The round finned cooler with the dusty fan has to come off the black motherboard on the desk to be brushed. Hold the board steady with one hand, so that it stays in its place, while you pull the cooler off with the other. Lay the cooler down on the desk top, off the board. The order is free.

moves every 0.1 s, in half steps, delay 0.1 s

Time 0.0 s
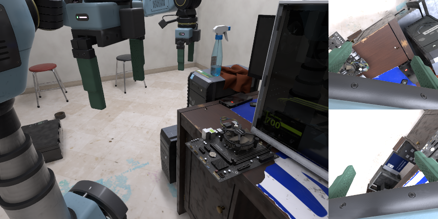C529 R481533326499600500538501592110e434487269 L519553432500600500537500593110e462508479

hold
R503504503503502497500 L504500492502502499500
R510510509508504493500 L508498480505506496500
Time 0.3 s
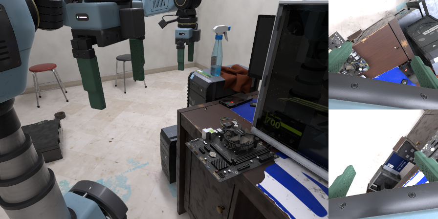C529 R481533326500600500539500592110e434487269 L519553432500600500537500593110e462508479

R518518515515508488500 L512496466508510493500
R526524521521510482500 L518494454510512492500
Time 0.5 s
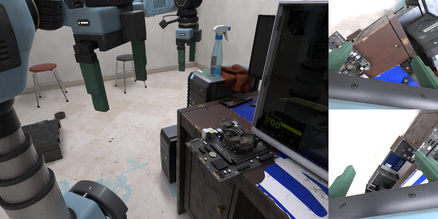C529 R483535328503600504540495591110e434488269 L520553429502600503540497592110e464509478

R529528524524512479500 L523492444513514489500
R531528523524514479491 L525492438515516488493
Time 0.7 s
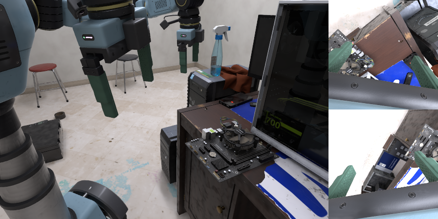C529 R486538330511599512544484589110e434491266 L522552424505600507544492589110e467510474

R532526525526512478500 L526492434514518487500
R532526525526512478486 L527492436514518487490
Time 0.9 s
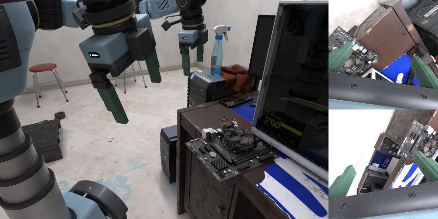C529 R489541333519596520547473584102e433495264 L525552417510599512549484586103e472510469

R532526525524514479500 L527492436517518488500
R532524525524514479494 L529492435517518488495
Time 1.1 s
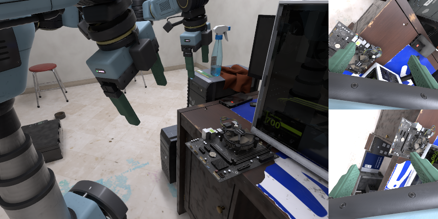C529 R493544336528592529548461579096e432500262 L528551410516597517554477581098e477511463

R532524525526512476500 L530492435514518487500
R531522523526512476493 L530492435514518487495
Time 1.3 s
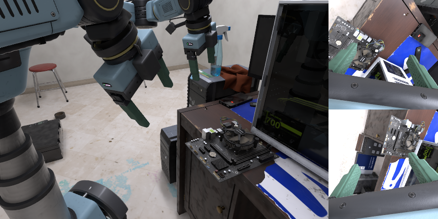C529 R496547338537586535548450572090e431504261 L531550402522595522558469575093e481511455

R531522523524512479500 L531490436514518487500
R533520522524512479494 L533490436516518486496
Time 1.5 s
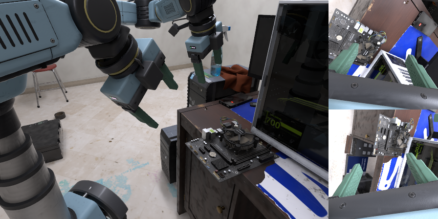C529 R500549341546579541547439564083e430509259 L535549395528593526562462569088e485511448

R534520524526512478500 L536490437516518486500e520484434
R534518524526512478494 L536492437515518488500
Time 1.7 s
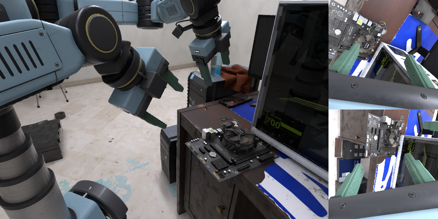C529 R504551344554571546544430556077e429514259 L539548388534589529564455562084e487511440

R534516524526514478500 L539490440513516489500
R534514524526514478500 L539492447511514490500
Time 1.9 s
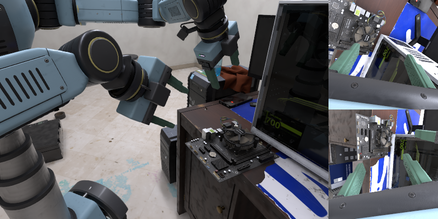C529 R507553346561561550541421547071e428521260 L543547381540586532566449555084e489509433

R535512522524514477500 L537494460506510494500
R537510521524512477500 L532494476
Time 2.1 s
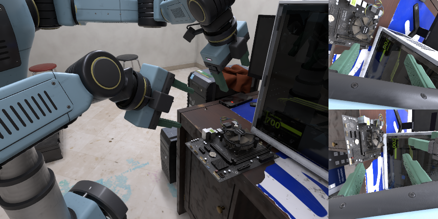C529 R511555349569551552536414536071e427528262 L547546376544583533567445550084e490508426

R535508522524512479500 L524496490
R532504519521512482500 L518500496499500498500
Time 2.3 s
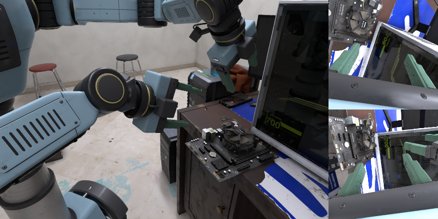C529 R515556351575540553530409527071e426536265 L551545374544583533567445549084e491507422

R526500514516510486500 L511500501
R518500511511506490500
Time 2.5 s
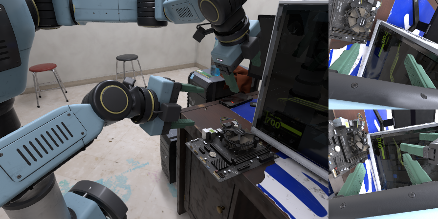C529 R518556353579532552526405519071e424544270 L552546374545583533567444549084e491507420

R510500505506504494500
R504500501503502497500
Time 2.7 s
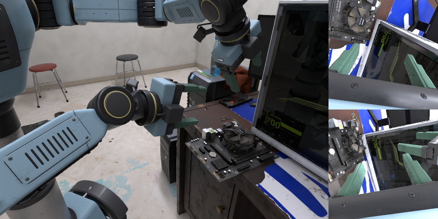C529 R520557354581527552523404515071e423548273 L552545374545583533567444549084e491507420

hold
hold
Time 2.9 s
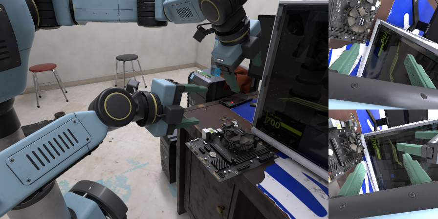C529 R520557354581526552522403514071e423549274 L552545374545583533567444549084e491507420

hold
R500502500 L500504500
R500512500e499516503 L500512500e500510500
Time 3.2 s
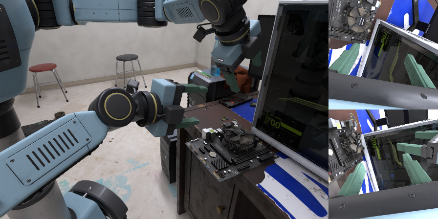C529 R520557354582526552522403514071e423549274 L552546374545583533567444549084e491507420

R500524500e499530503 L500524500e500522500
R500536500e500538500 L500536500e500534500
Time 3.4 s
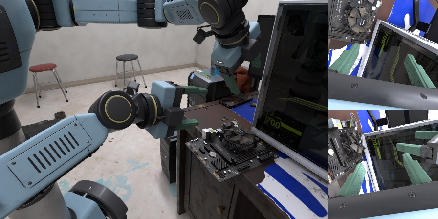C529 R520559355581526552522403514071e423551274 L552548374545583533567444549084e491508420

R500542500e500542500 L500544500e500542500
R500552500e497548503 L500552500e500548500
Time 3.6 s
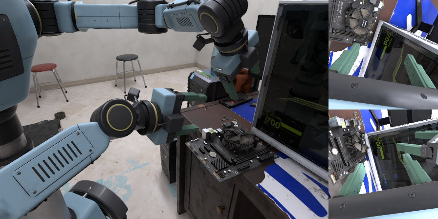C529 R520563355581526552522403514071e422555274 L552552374545583533567444549084e491511420

R500548500e499544503 L500548500e500544500
R500542500e500540500 L500540500e500540500
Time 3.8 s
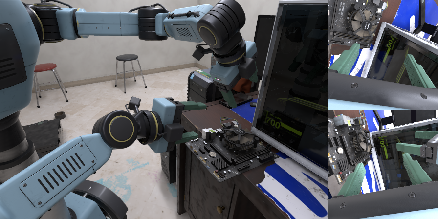C529 R520569354581526552522403514071e422560275 L552558374545583533567444549084e491517420

R500540500e500540500 L500538500e499540498
R500540500e500542500 L500540500e499540498
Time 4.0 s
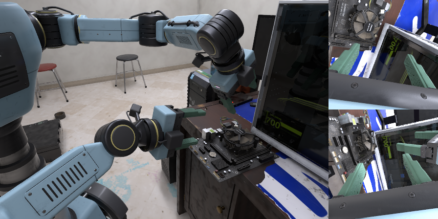C529 R520573355581526552522403514071e422565275 L552562374545583533567444549084e491521420

R500540500e500542500 L500542500e499542498
R500542500e500542500 L500542500e500542500
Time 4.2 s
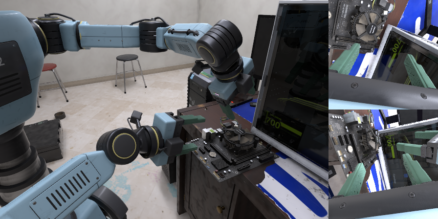C529 R520578355581526552522403514071e422569275 L552567374545583533567444549084e491526420

R500542500e500542500 L500542500e499542498
R500542500e500540500 L500540500e499540498
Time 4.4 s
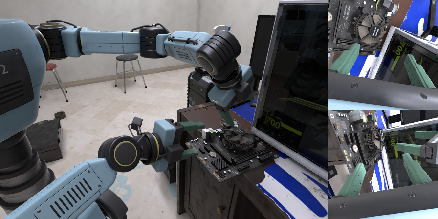C529 R520582354581526552522403514071e422574275 L552572374545583533567444549084e491531420

R500538500e500538500 L500538500e499538498
R500536500e500538500 L500536500e499538498
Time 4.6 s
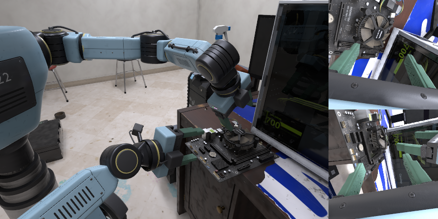C529 R520587355581526552522403514071e422578275 L552576374545583533567444549084e491535420

R500538500e500538500 L500538500e500538500
R498540501e500538500 L500540500e500538500
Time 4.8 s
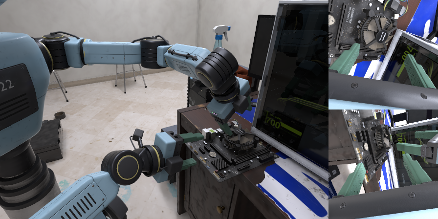C529 R520591354581526552522403514071e422583275 L552580374545583533567444549084e491539420

R500536500e500538500 L500536500e500536500
R500534500e502536499 L500534500e499536498
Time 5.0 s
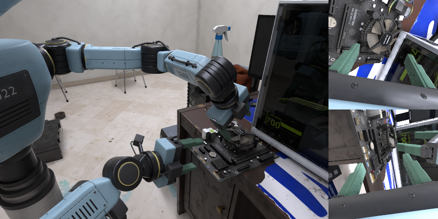C529 R520595355581526552522403514071e422587275 L552585374545583533567444549084e491544420

R500528500e503532497 L500526500e499532498
R500516500e503522497 L500516500e499522498
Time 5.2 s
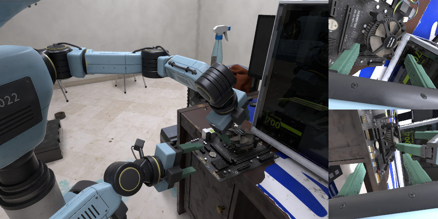C529 R520599355581526552522403514071e422591275 L552588374545583533567444549084e491548420

Re502508499
hold
